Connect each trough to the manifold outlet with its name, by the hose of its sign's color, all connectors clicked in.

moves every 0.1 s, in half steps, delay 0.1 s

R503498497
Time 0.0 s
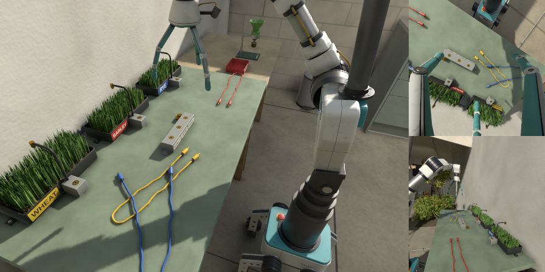C540 R489587425500600500465500406175t500404700i583548700m417548700e560532481

B502504500
B508516500
B515530500
R492502485 B520543500
B523549500
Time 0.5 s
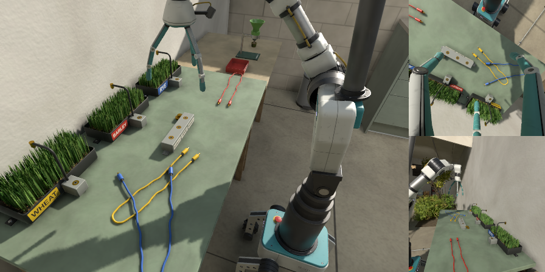C540 R483587421500600499465499406175t500404700i583548700m417548700e554532476

B523549500
B520541500
B515528500
B507512500
hold
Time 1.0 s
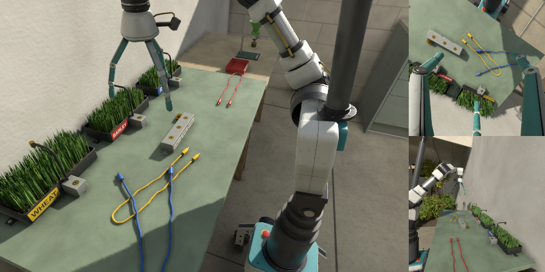C540 R464588400501600501465501406175t500404700i583548700m417548700e536532459

hold
hold
hold
hold
hold
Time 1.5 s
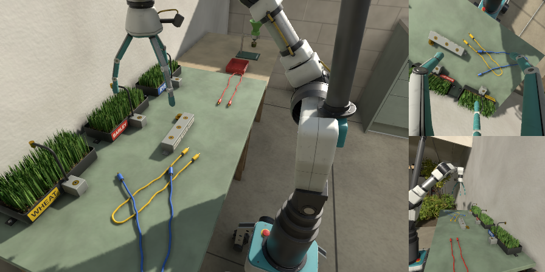C540 R466587405500600499465500406175t500404700i583548700m417548700e537532460

hold
hold
hold
hold
R503494497e485514511
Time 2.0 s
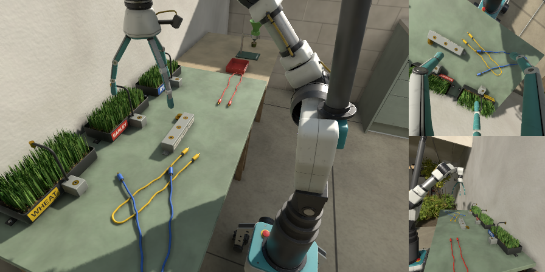C540 R466587403500600500465500406175t500404700i583548700m417548700e536532459

R505480494e455542530
R508460494501500501500e431562535
R505442497e424570526
R504434498e431560506
R500438497e454532492
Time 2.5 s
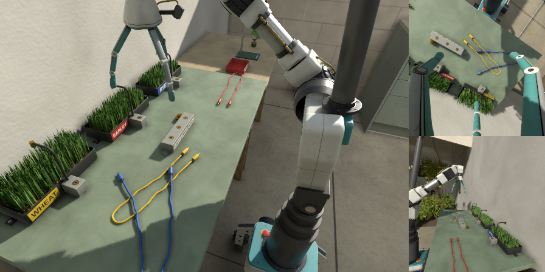C540 R467580403499600500465500406175t500404700i583548700m417548700e528540464

R497452497e478500489
R496470499e495480493
R497486500
R499498499499500499500
hold
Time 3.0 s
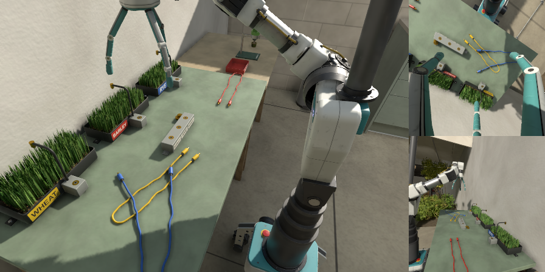C540 R466572403500600500465500406175t500404700i583548700m417548700e523540463

hold
hold
hold
hold
R500498497501500501500
R499496501503502503500
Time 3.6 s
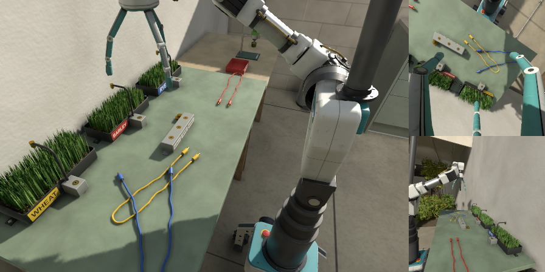C540 R466573403500600499465500406175t500404700i583548700m417548700e523541463

R496496504505506507500
R492496509506512511500e515484510
R490498515507518517500e521478519
R486498522508522521500e527474524
R483498528510526525500e533474529
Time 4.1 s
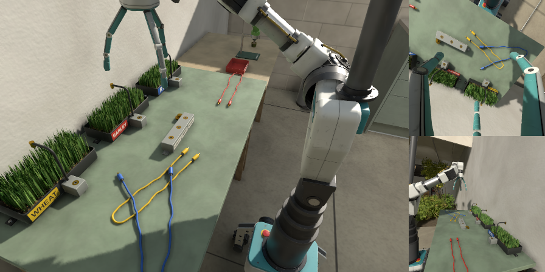C540 R464573406493600503458500409175t500404700i583548700m417548700e525538464

R480498538509528529500e539470534
R479498545509532532500e546466538
R478500555508534536500e555462543
R478502564508536539500e562460547
R482506572507536541500e573458551
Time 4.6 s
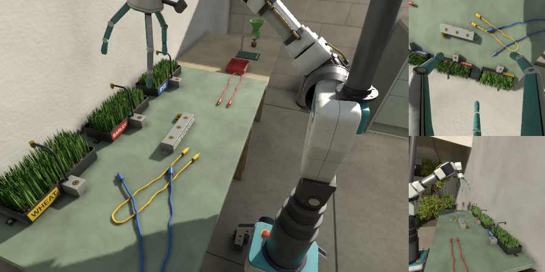C540 R458573416473595514440495421175t500404700i583548700m417548700e533531471

R488508580504536541500e581458553
R496514587500534543500e591460557
R502520592496532541500e599466560
R507528594490528542500e606472564
R507530589483520544500e611482568
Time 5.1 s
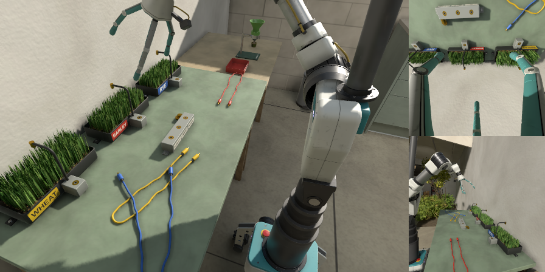C540 R454575435451584524426475438175t500404700i583548700m417548700e551522482

R496520565479504545500e605496571
R474498530477480547500e587516571
R448464489482456551500e561534570
R431428455494436556500e534550567
R425396434507424562500e513560564
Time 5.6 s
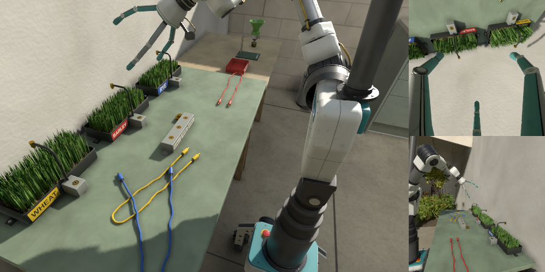C540 R447574443424565508445443439175t500404700i583548700m417548700e571522495

R434376426520420568500e500566561
R452368428532420573500e492572560
R475370435540422578500e492576557
R501382445546426578500e496578555
R528404456552430578500e505578555
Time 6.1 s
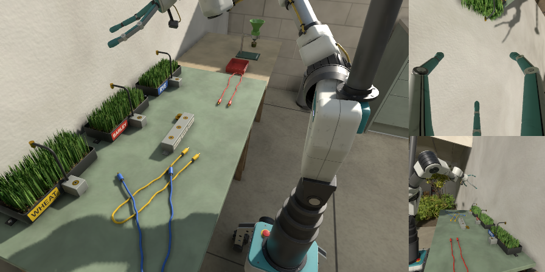C540 R435546427409525467516448416175t500404700i583548700m417548700e571533506

R555430465553434573500e512578553
R579462474555438567500e526574552
R598500485557442556500e537568549
R613534499558444546500e550564546
R621570514562448533500e561558543
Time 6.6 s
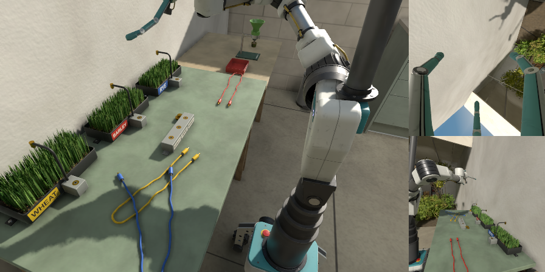C540 R449535419426505433567502426175t500404700i583548700m417548700e575547516

R624604532565452520500e565556538
R621632551567460509500e573554535
R614654571569466497500e570552530
R609668591569474489500e574550525
R602674611570480481500e569550521
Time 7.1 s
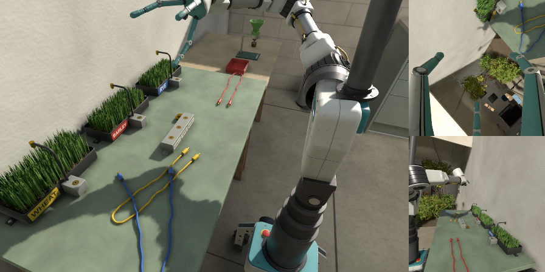C540 R476561427447532422583537459175t500404700i583548700m417548700e590558524

R596674627568488474500e566546516
R592668640567494469500e563542513
R592658650564500466500e559542509
R592646656561504464500
R592632656557508462500
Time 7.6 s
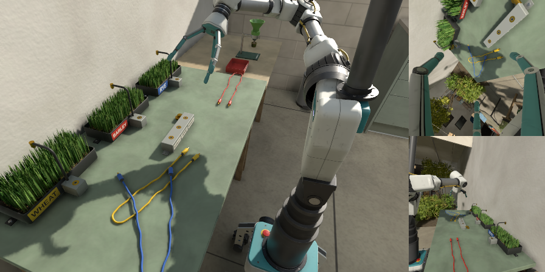C540 R496600457461573443592535482175t500404700i583548700m417548700e604568528

R592616650554512463500
R591598642549516463500
R589582632545518465500
R584568619539518468500
R577556606535516469500
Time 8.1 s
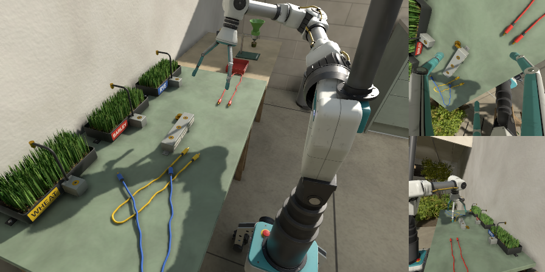C540 R517625490480595476597516482175t500404700i583548700m417548700e615576528

R572544590529516473500
R566534577524516476500
R556526560520514480500
R546518548516510485500
R533512532513508488500
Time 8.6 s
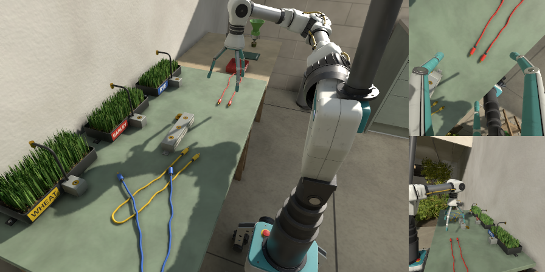C540 R532634510495600495596503472175t500404700i583548700m417548700e620582528

R522506520
hold
hold
R501498499501500499500
hold
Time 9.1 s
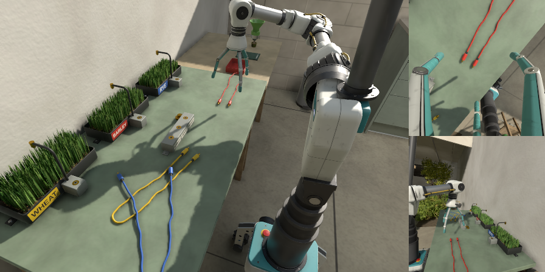C540 R536636514499600500595501470175t500404700i583548700m417548700e622583528

hold
hold
hold
R501496496
R501494493
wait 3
